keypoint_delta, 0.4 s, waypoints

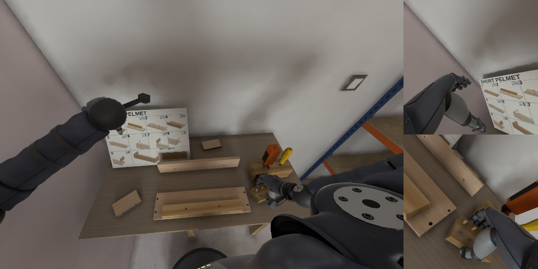R 285 672 277, 1 100 0, -34 0 94, 59, tips 15 10 124, 21 84 125, 4 84 125, -13 83 122, -27 83 109. L -324 341 400, -29 91 30, 63 42 -65, 96, tips 15 9 124, 21 -102 125, 4 -102 125, -12 -102 122, -27 -99 105. Base. Camera 1553, 0 72 69, 100 0 0

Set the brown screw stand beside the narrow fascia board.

R500499500494501517507501481t502532494i499484499m500492499r500497499l500499500 L500500500t500501500m500500500r500500500l499498499 B500500500
